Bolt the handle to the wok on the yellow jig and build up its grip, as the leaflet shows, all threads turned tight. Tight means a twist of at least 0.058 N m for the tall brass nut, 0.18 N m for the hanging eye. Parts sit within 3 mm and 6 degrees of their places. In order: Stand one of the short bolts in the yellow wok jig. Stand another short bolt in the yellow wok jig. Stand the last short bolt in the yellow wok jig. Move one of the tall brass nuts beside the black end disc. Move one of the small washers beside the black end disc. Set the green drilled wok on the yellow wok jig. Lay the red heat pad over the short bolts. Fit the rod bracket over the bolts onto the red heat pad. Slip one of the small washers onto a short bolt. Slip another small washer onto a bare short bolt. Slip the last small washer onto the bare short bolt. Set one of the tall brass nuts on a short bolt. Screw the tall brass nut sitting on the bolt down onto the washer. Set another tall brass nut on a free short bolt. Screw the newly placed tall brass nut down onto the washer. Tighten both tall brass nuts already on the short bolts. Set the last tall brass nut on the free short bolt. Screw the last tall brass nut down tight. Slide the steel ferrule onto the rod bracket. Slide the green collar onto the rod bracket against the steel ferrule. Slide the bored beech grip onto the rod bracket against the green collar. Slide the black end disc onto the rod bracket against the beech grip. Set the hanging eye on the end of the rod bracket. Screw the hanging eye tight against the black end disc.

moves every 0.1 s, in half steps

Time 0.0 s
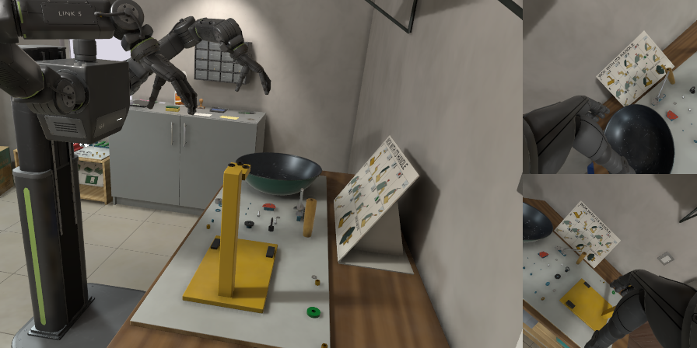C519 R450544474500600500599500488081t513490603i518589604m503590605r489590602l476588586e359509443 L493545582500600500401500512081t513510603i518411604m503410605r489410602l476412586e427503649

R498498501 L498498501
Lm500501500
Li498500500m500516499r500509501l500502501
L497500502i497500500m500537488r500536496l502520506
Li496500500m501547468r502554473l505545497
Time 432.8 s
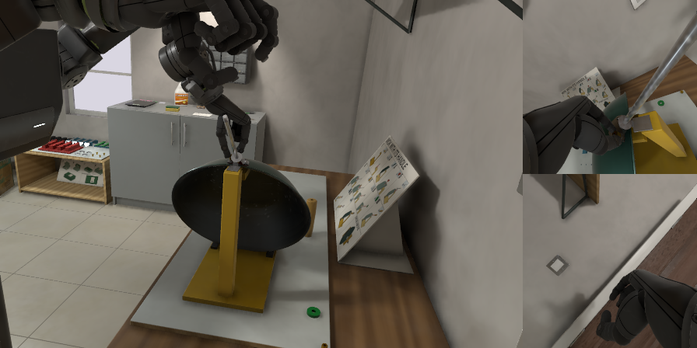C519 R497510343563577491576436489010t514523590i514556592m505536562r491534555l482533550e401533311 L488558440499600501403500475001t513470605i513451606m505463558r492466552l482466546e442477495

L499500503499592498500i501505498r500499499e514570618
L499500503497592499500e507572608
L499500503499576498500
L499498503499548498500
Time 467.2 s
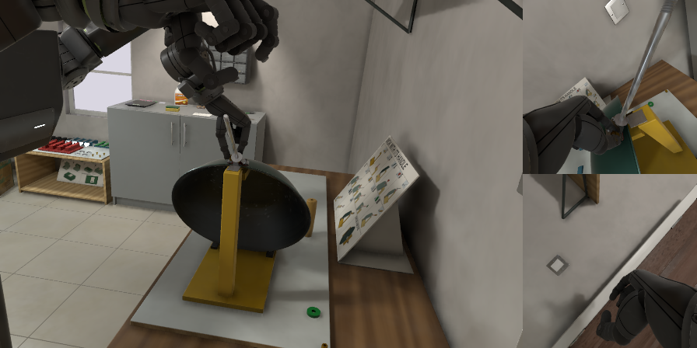C519 R497510343563577491576436489010t514523590i514556592m505536562r491534555l482533550e401533311 L488559440499600501400499495000t512469605i514452606m506464557r492466551l482467546e443483505

L499498503499576498500
L499498503499546498500
Lm500499498r500500498l500500498
L498500501
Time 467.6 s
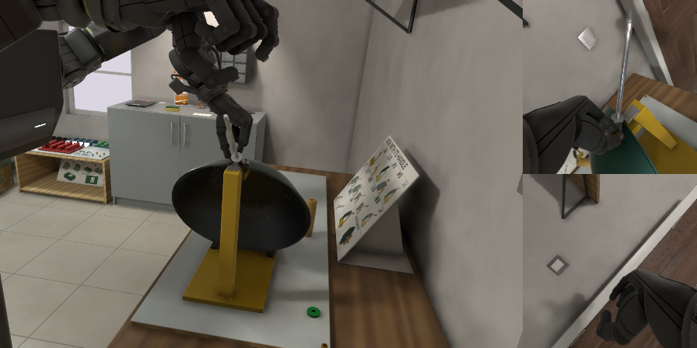C519 R497510343563577491576436489010t514523590i514556592m505536562r491534555l482533550e401533311 L488559440500600501404500527000t513470605i514452606m506463554r492466550l483466545e443489515

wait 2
Lr500499499l500499500
Lt501490497i502511497
Lt500497499i500504499l500500499
L498498501500498500500t500501500i500499500r500501501l500501500
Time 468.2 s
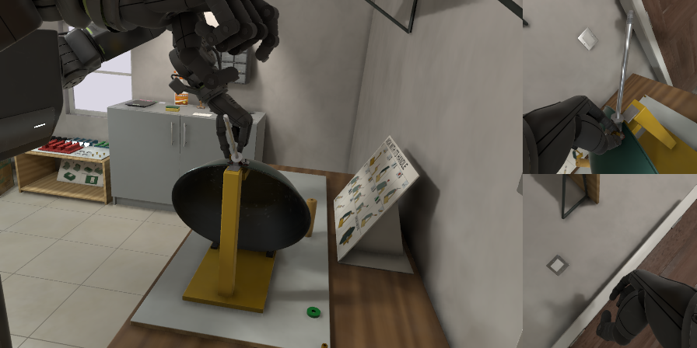C519 R497510343563577491576436489010t514523590i514556592m505536562r491534555l482533550e401533311 L488559440500600500404500528000t513470605i514452606m506462553r492465547l482465543e443489516

L498498501500496500500t500501500
L498498501500488500500t500502500i500498500
L497498502500456500500t500502500i500498500
L497498502500422500500t500503500i499497500e514478435
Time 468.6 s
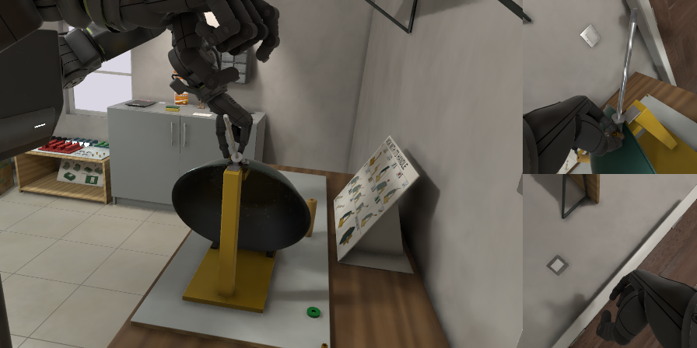C519 R497510343563577491576436489010t514523590i514556592m505536562r491534555l482533550e401533311 L488559440500600500403500524003t513472605i514450606m506462553r492466548l482466543e444488514

L496498501500396500500t500502500m500500501r500500501l500500501e515466403
L497498499500384500500t500500499i499498499m500501504r500500503l501501502e502446374
L497498499502380499500i500500499m500501503r500501503l500501504e486436353
L498496501502386499500t500499500m500501506r499499504e486452363
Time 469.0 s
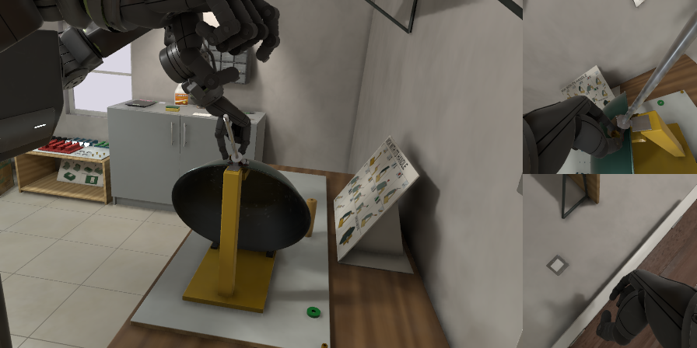C519 R497510343563577491576436489010t514523590i514556592m505536562r491534555l482533550e401533311 L488559440499600500409499458005t513474604i513448605m506463556r492467551l482467545e444480495

L498494501501418497500r500500504l500500502
Lm500500504l500500501
Lr500500502l501500501
Lm499500502
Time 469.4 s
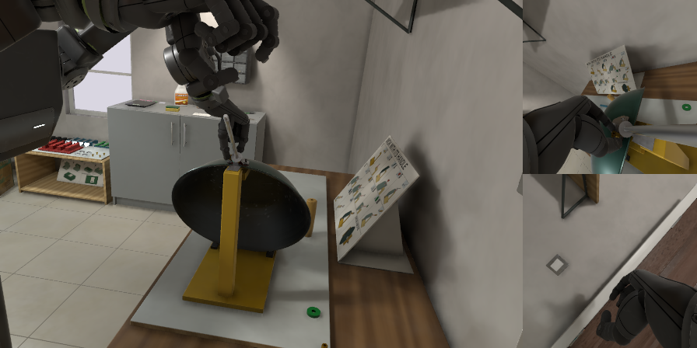C519 R497510342563577491576436489010t514523590i514556592m505536562r491534555l482533550e401533311 L488558440500600500430500429005t513473605i513448605m506464561r492467555l482467548e443477484

Ll500500501
Lr500500501l500500502
Lt500494500i500504500
L497500502
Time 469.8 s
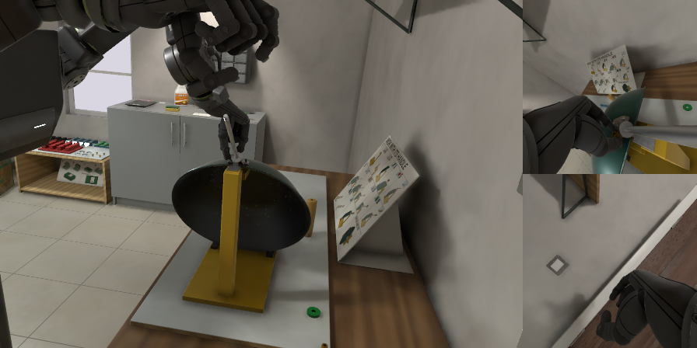C519 R497510343563577491576436489010t514523590i514556592m505536562r491534555l482533550e401533311 L488558440500600500430500429003t513472605i513449605m505464562r492466556l482467549e443477484

Lt500494499i500505500
Lt500497499i500502499
Lt500493497i501507497m500500499r500500499l500500499
Lt501488496i502511496m500500497r500500497l500500498
L498500504t501487495i502511496l501500498
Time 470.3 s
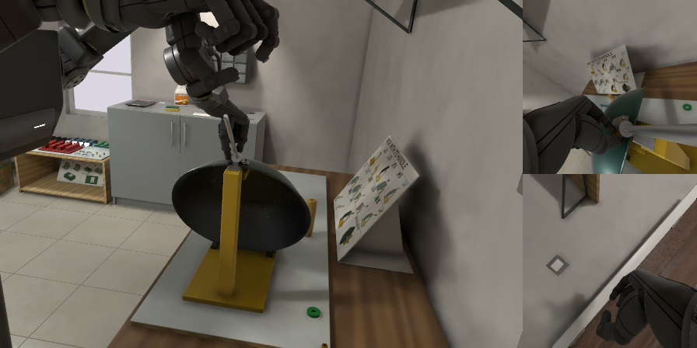C519 R497510343563577491576436489010t514523590i514556592m505536562r491534555l482533550e401533311 L488558440500600500430500429000t513470605i513451605m505464561r492466555l482467549e443477484

L498500504l501500498
L498502504500516500500m500500497r500500498l501499498
L499502503500544500500t501488496r500500498
L499500503500570500500r500500498l500500498e491494552
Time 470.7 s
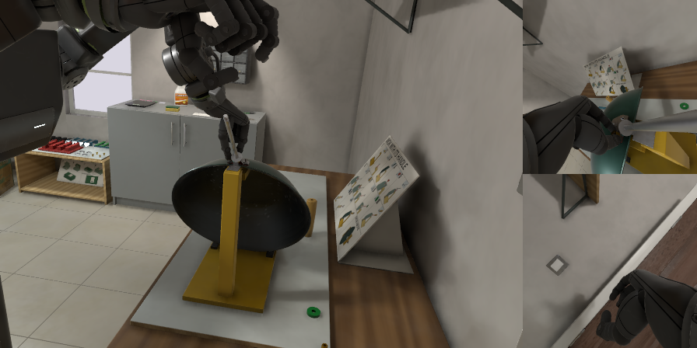C519 R497510342563577491576436489010t514523590i514556592m505536562r491534555l482533550e401533311 L488559440500600500424500435000t513469604i514451605m505464558r492466552l483467546e443477486

L498500504500586500500m500500497r500500498l500500498
L498500504500592500500e502524593
L498500501500592500500r500500498l500500498e515554613
L499500503500592500500m500500498r500499498l500499498e518576620
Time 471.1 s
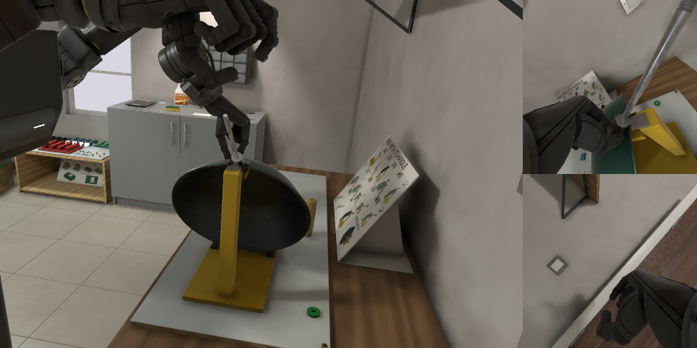C519 R497510343563577491576436489010t514523590i514556592m505536562r491534555l482533550e401533311 L488559440500600501402500481000t513469604i513451605m505463555r492467550l482467544e443480500

L499500503499592498500
L499500503499576498500
L499500503499546498500m500499499r499499499l500499500
hold
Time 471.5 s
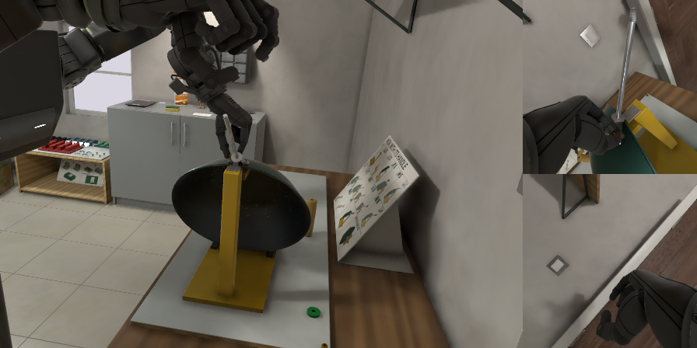C519 R497510343563577491576436489010t514523590i514556592m505536562r491534555l482533550e401533311 L488559441500600501403500526000t514469604i513451605m505463553r492465548l482466543e443488515

L498500501498506501500
hold
hold
Lt499488496i502511496r500499499
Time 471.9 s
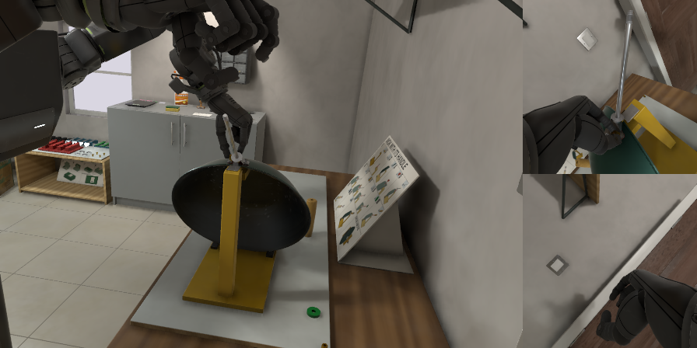C519 R497510343563577491576436489010t514523590i514556592m505536562r491534555l482533550e401533311 L488559440500600500404500529000t514469604i513451605m505462553r491465548l482465543e443489516

Lt499491497i501508497
L498500501500498500500t500497499i501503499
L498498501500496500500t500501500i500499500r500501500
L498498501500494500500t500501500i500499500
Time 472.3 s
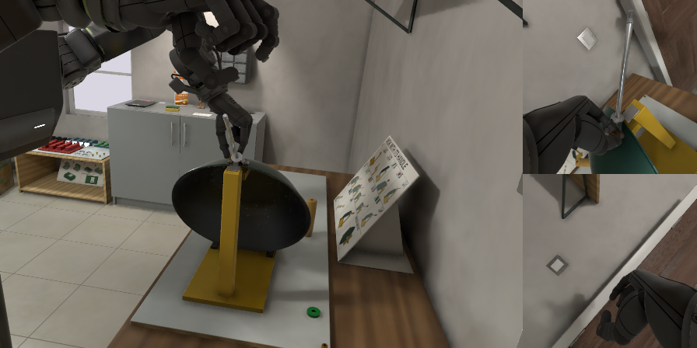C519 R497510343563577491576436489010t514523590i514556592m505536562r491534555l482533550e401533311 L488559440500600500404500528001t514470605i514450605m505462553r491464547l482465543e443489516

L498498501500488500500t500502500i499498500
L498498501500458500500
L498498501500422500500i500499500
L498498501500396500500i500501500e517466402
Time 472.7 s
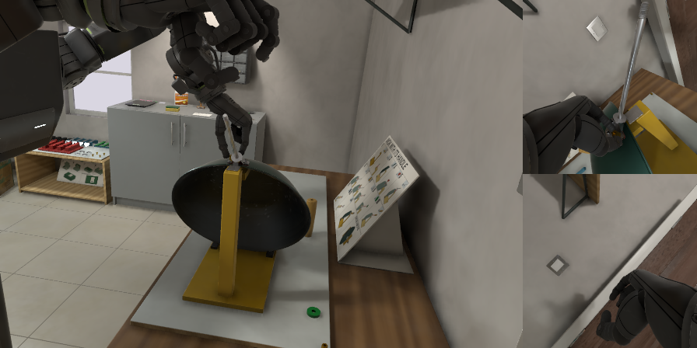C519 R497510343563577491576436489010t514523590i514556592m505536562r491534555l482533550e401533311 L488558441499600500401499514004t514472605i513449605m505462553r491465547l482465543e444487511

L497498499502384499500t500501500i500501500m500500502r500500502l500500501e502444374
L496498501502382499500e486432353
L496496501502386499500e485450361
L497494502501418497500m500500501r500500501l500500501
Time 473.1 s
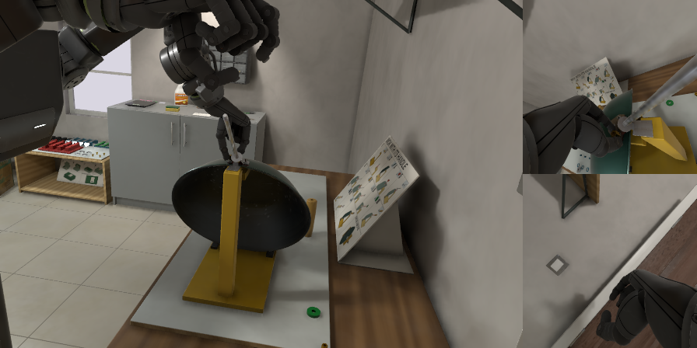C519 R497510342563577491576436488010t514523590i514556592m505536562r491534555l482533550e401533311 L488559440499600500417499444004t514473605i513449605m505463555r491465549l482465544e444478490

hold
L498498504l500501501
L499500506500496500500
Li500500499m500500502r500500501
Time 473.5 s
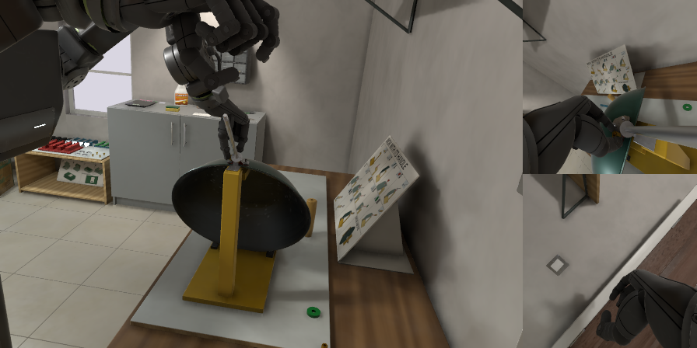C519 R497510343563577491576436489010t514523590i514556592m505536562r491534555l482533550e401533311 L488558441500600500430500429004t514473605i513449605m505463555r491465550l481466545e443477484

Lt499500500i500499500m500499503r500500502l500500501
Lt499495500i501504500m500501507r500501506l501501505
L498500501i500503501r500501505
Lt499495500i500504500
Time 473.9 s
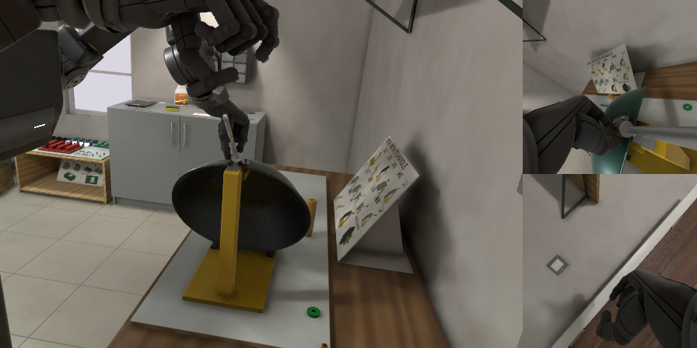C519 R497510342563577491576436489010t514523590i514556592m505536562r491534555l482533550e401533311 L488558440500600500430500429002t513471605i514450605m505463560r492466554l482467548e443477484

Lt500497499
Lt500493497i501507497m500500499r500500499l500500499
Lt501489496i502511496m500500497r500500497l500500498
Lt501488495i502512495
L497500502t501488496m500500497l501500498
L498500504500516500500t501488496m500500497r500500498l501499498
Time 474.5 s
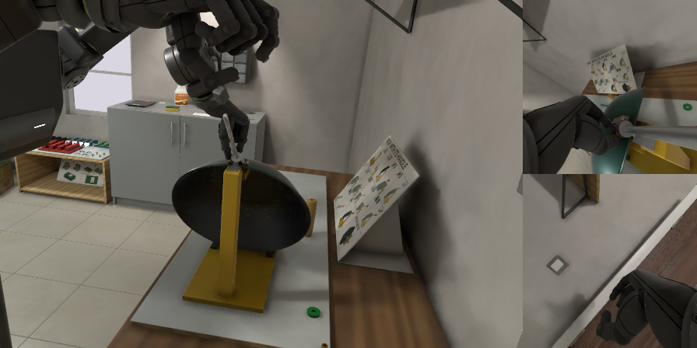C519 R497510343563577491576436489010t514523590i514556592m505536562r491534555l482533550e401533311 L488559440500600500430500429000t513469604i513452605m505464559r492466553l482467548e443477484

L498500504500544500500r500500498
L499500503500572500500m500500497r500500498l500500498
L499500503500586500500
L497500502500592500500m500500497r500500498l500500498e500524591
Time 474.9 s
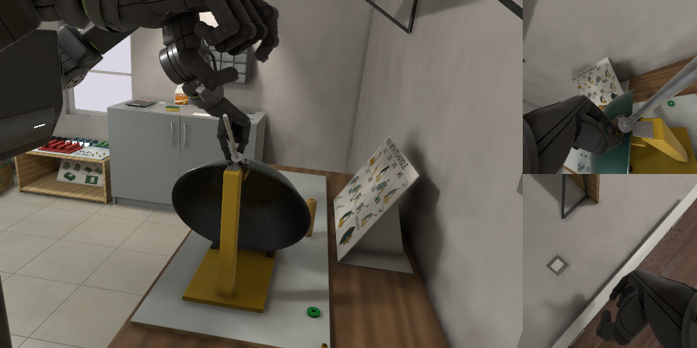C519 R497510343563577491576436489010t514523590i514556592m505536562r491534555l482533550e401533311 L488559440500600500410500456000t513470604i513452605m505463556r492466551l482467546e442477492

L498500501500592500500e510550609
L498500501499592498500e515574617
L499500503499592498500m500499498r500499498l500499498
L499500503499574498500
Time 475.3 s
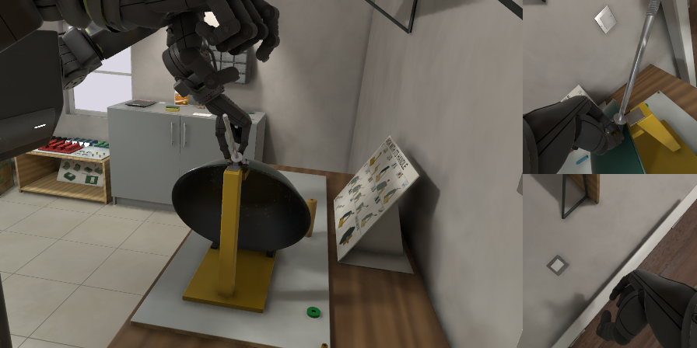C519 R497510343563577491576436489010t514523590i514556592m505536562r491534555l482533550e401533311 L488559440500600501400500508000t514469604i513451605m505463554r492466549l482466544e444486510

L499500503499546498500
Lt497488496r500499499
L499500503498506501500
hold
